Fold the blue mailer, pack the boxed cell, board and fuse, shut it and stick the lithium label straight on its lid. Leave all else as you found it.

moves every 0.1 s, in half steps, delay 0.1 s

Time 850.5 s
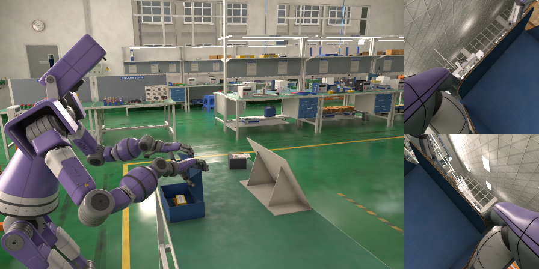C514 R493621555558576528550439561069t521506625i521590625m504589625r487589622e416609462 L476621609564576509424561522070t520495624i521410625m503411625r487410622e357618627

R470506516509492492500t496502500i501498500m500499500r500499500 L484506470497506489500t497497500i500503500m501501500r500501500
R467512498512488489500t497501500m500497500r500498500 L472512481497512484500t496496500i500501500m501503500r500502500
R464518489512484489500t499508500i500495501m500498500r500495500 L464518489497518484500t499490500i500505500r500505500
R464524489509480490500t502518499i500490500m500496499 L461524490496520486500t502481500i500510501m500504500
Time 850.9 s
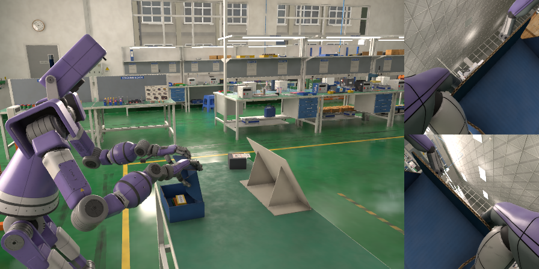C514 R487623557561570537542432560068t515505624i521590625m504587625r487588622e410613462 L472623604571570504432568526068t515495624i520410625m504413625r487412622e352620625

R464530489509478492500t504529497i499483500m500493499 L463530491497522489500t504471497i500518500m500507500
R464536487508478494500t505533494i500479499m500492499 L465536491499522491500t505472495i500519499m500507499
R468538488506478494500t503518497i500488500m500496500 L469540492498522493500t503479495i500517498m500510499r500502500
R472540489504480493500t501509498i500491499m500495500r500499500 L473540494499520491500t501492498i500508499m500506499r500503500
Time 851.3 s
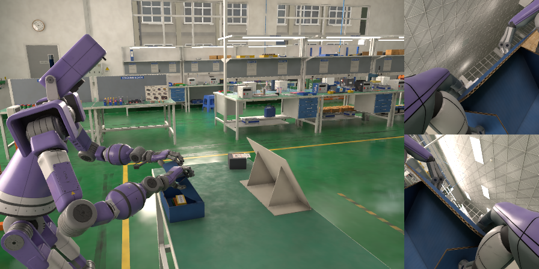C514 R479629555558564551529426561032t518530622i520575625m504579624r487584622e403614455 L465629601576564491442574534034t518471623i520425625m504420624r487416622e344615634

R476540490505480491500t499496501i500501500m500501500 L474540496501518490500t499503501i500498500m500499500r500501500
R480540492505482489500t499491502i500505500m500504500r500501500 L476538497502518488500t498509502i500494501m500493501r500498500
R485534493506486487500t499491501i500507500m500506500r500502500 L484532497502516488500i500494501m500492501r500496500
R489526496508488488500t500493501i500505500m500505500r500503500 L490524497502512488500t500506501i500495501m500494501r500496500
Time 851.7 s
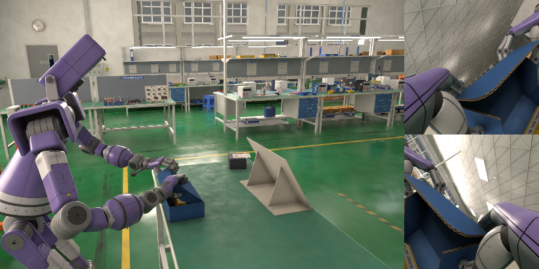C514 R474637553554558561514422561040t516525624i520578625m504581625r487583622e400614453 L459637600579557480454578542040t516475623i520421625m504420625r487417622e343608642

R494514498i500503500 L494514498500506492500t501504500i500497500r500497500
R497504501501498498500t501498500m500499500r500501500 Lm500499500r500499500
Rm500497500r500498500 L501500498i500499499m500502499r500502500
R502500501r500497500 Lt502500500m500503499r500504500
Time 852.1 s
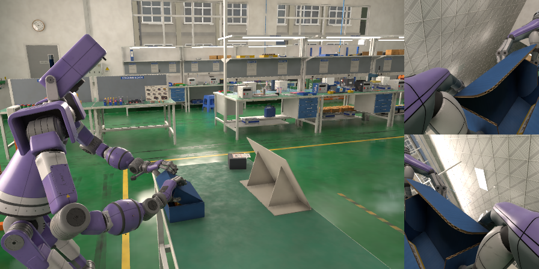C514 R473639553554553565508420559049t516519624i520583625m504583625r487586622e398616454 L458639600581553477460580544049t515481624i520417626m504416625r487414622e344607642

Rt502500500r500497500 Lm500502500
R503496499 L500500500502502501500t503501500i501498500m500500501r500501500
R509472490497500501500 L500498500506502502500t502513501i501492500m500494500r500494500
R510446480494498505500t502501500i501500500 L499498502511504504500t501519501i501490500m500491500r500491500
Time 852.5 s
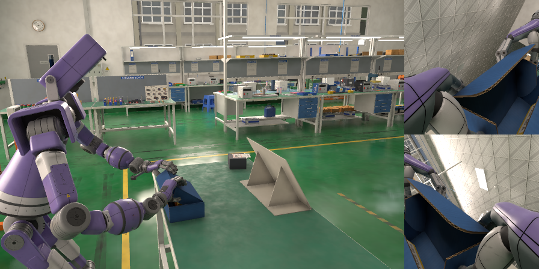C514 R473638553554554565508420560049t516519624i520583625m504581625r487583622e398615454 L458639600581554477460580545051t516482624i520415625m504417625r487417622e345607643

R486438477486496510500i500499500 L497498503515504505500t500519500i501492500m500493500
R455442482476494516500t501502500 L497498503516504503500t500513499i502495500
R437450487474492517500t500499500i500499500 L497500503515504505500t499503499i502498500
R433462494474492517500t498495500 L497498503515504505500t499496500i501500500
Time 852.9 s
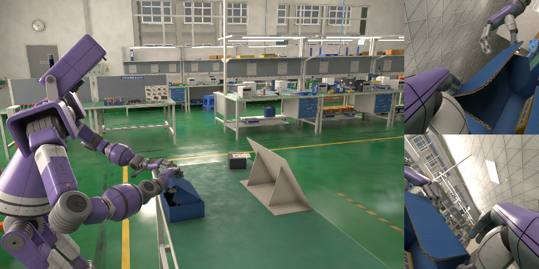C514 R468626548547566558513430570047t518520624i520582625m504581625r487582622e405601442 L458639600579558481459573554082t516503624i521404625m504409625r487408622e345603646

R432488510473494519500t498494500i501500500 L496500505515504505500t499494500i501502500
R435516526473494521500t498495500 L496498505515504505500i501503501
R437532535473494519500m500500501 L497500503510504503500i501504501
R436536539474492517500t499498501 Li500505501
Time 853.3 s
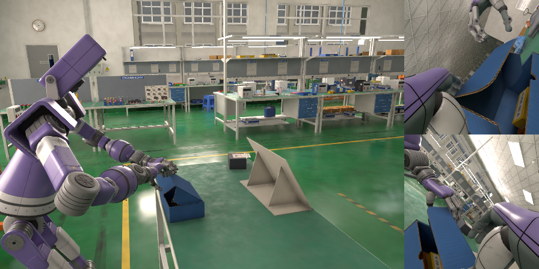C514 R454625550536581547518445581052t516514624i521582625m504581625r487582622e415585437 L457639601576563485458566562076t516498624i522403625m504409625r487408622e346599649

R434538542474492517500e546502548
R439534542476494518500 Li500505500
R460528540484496512500 Li500506500
R484524539
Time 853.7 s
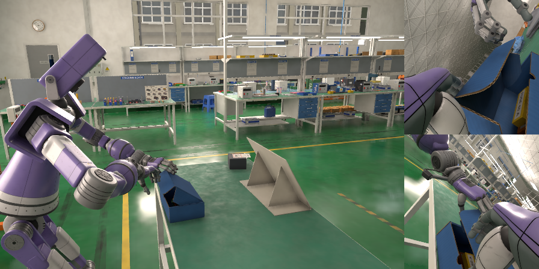C514 R439634559522593530519465592055t515512625i521582625m504581625r487582622e424585447 L457639601576563485458565564075t516497624i521406625m504409625r487408622e347598649

R496520539 L500500500
R499520535 Li500505501
R507524525 Li500505501
R517526514 Li500505501
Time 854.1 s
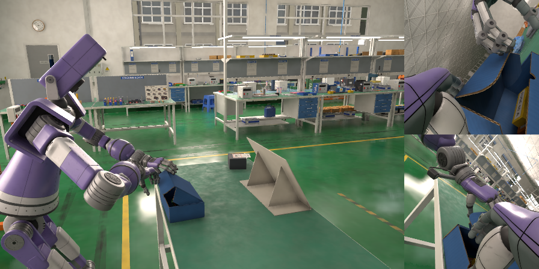C514 R438639567521593529519467592055t515512625i521582625m504581625r487582622e427591455 L457639601576563485458565564074t515497624i521407625m504409625r487408622e347598649

R525524508
R525520508
R523514507
R517508505r500501500
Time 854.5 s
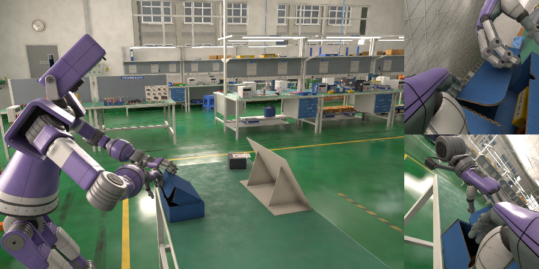C514 R443644569521593530519466592055t515512625i521582625m504581625r488582622e427593458 L457639601576563485458565564073t515497624i521409626m504409625r487408622e347598649

hold
Li500503500
R502500501r499502500
Li500502500
L498502499
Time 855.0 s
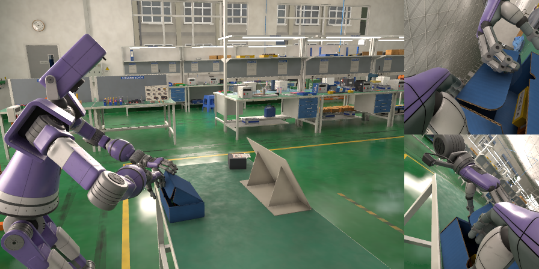C514 R444644569521593530519466592055t515512625i521582625m504581625r488582621e428593459 L457639601576563485458565564073t515497624i521409626m504409625r487408622e347598649

R499504497 L492508493
R497510495500498500500 L485514489500498500500
R495514494 L483516488
R495516496 L484518491
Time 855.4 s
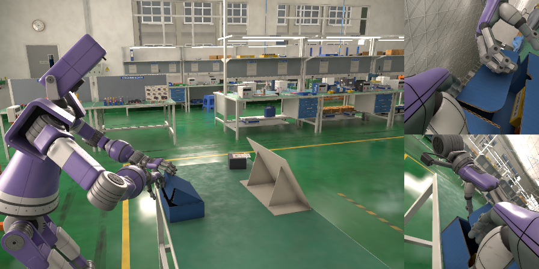C514 R444645569521593530518466592055t515512625i521582625m504581625r488582621e428593459 L455640601576563486458565563073t515497624i520408625m504409625r487408622e345599648

R496518499r499502501 L487520494i502502500
R496518499 L489522495i502501500
R496518499 L491522495
R495514496r499503500 L491520495i503501501
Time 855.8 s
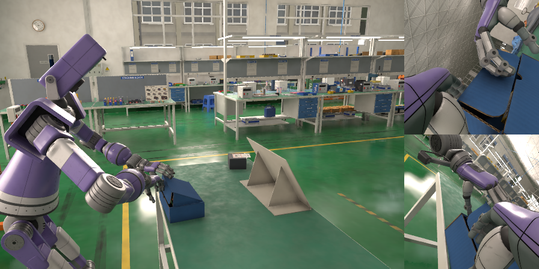C514 R443649568521593530518466592055t515512625i521582625m504581625r488582622e426595458 L453644599576563486458565563073t515497624i520408625m504409625r487408622e343602647

R482496476 L493514496
R472476454
R481466440r500499500 L495514496i502502500
R502460434e490444438 L493526496
